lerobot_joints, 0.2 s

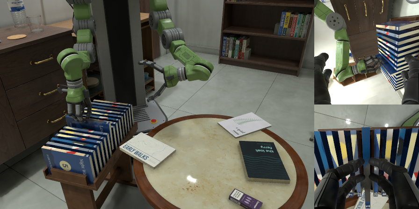R joints 12 -7 48 68 127 139 -30, 493 -288 580, 1 0 -100, -81 59 -1, 7, tips 18 -11 145, 18 12 145, -18 12 145, -18 -11 145. L joints 3 11 45 29 144 -160 -46, 467 5 689, -43 -88 -23, 32 8 -94, 126, tips 19 83 141, 18 -83 142, -18 -83 141, -18 83 141. Torso joints 450. Base. Camera 1478 -255 1150, -83 26 -49, 31 95 -4
{"right_j1.pos": 12.3, "right_j2.pos": -6.9, "right_j3.pos": 48.2, "right_j4.pos": 67.7, "right_j5.pos": 126.7, "right_j6.pos": 139.0, "right_j7.pos": -29.6, "right_grip.pos": 6, "right_thumb_x.pos": 18.4, "right_thumb_y.pos": -11.1, "right_thumb_z.pos": 145.1, "right_index_x.pos": 18.4, "right_index_y.pos": 11.9, "right_index_z.pos": 145.1, "right_middle_x.pos": -18.4, "right_middle_y.pos": 11.9, "right_middle_z.pos": 145.3, "right_ring_x.pos": -18.4, "right_ring_y.pos": -11.1, "right_ring_z.pos": 144.8, "left_j1.pos": 3.2, "left_j2.pos": 11.3, "left_j3.pos": 44.8, "left_j4.pos": 29.2, "left_j5.pos": 143.6, "left_j6.pos": -160.3, "left_j7.pos": -46.3, "left_grip.pos": 100, "left_thumb_x.pos": 18.5, "left_thumb_y.pos": 83.1, "left_thumb_z.pos": 141.4, "left_index_x.pos": 18.4, "left_index_y.pos": -83.1, "left_index_z.pos": 141.6, "left_middle_x.pos": -18.4, "left_middle_y.pos": -82.6, "left_middle_z.pos": 141.5, "left_ring_x.pos": -18.4, "left_ring_y.pos": 83.3, "left_ring_z.pos": 141.1, "t1.pos": 450.4, "forward.pos": 0.0, "left.pos": 0.0, "turn_left.pos": 0.0}

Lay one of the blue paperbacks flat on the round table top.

{"right_j1.pos": 12.3, "right_j2.pos": -7.3, "right_j3.pos": 54.7, "right_j4.pos": 66.4, "right_j5.pos": 118.1, "right_j6.pos": 150.1, "right_j7.pos": -38.2, "right_grip.pos": 0, "right_thumb_x.pos": 18.4, "right_thumb_y.pos": 18.5, "right_thumb_z.pos": 126.4, "right_index_x.pos": 18.4, "right_index_y.pos": -29.1, "right_index_z.pos": 115.2, "right_middle_x.pos": -18.4, "right_middle_y.pos": -30.9, "right_middle_z.pos": 114.3, "right_ring_x.pos": -18.4, "right_ring_y.pos": 30.2, "right_ring_z.pos": 115.4, "left_j1.pos": 3.2, "left_j2.pos": 11.2, "left_j3.pos": 45.6, "left_j4.pos": 28.1, "left_j5.pos": 142.9, "left_j6.pos": -159.8, "left_j7.pos": -47.3, "left_grip.pos": 100, "left_thumb_x.pos": 18.5, "left_thumb_y.pos": 82.8, "left_thumb_z.pos": 141.8, "left_index_x.pos": 18.4, "left_index_y.pos": -83.1, "left_index_z.pos": 141.7, "left_middle_x.pos": -18.4, "left_middle_y.pos": -82.3, "left_middle_z.pos": 141.8, "left_ring_x.pos": -18.4, "left_ring_y.pos": 82.8, "left_ring_z.pos": 141.5, "t1.pos": 450.8, "forward.pos": 0.0, "left.pos": -0.1, "turn_left.pos": 0.0}
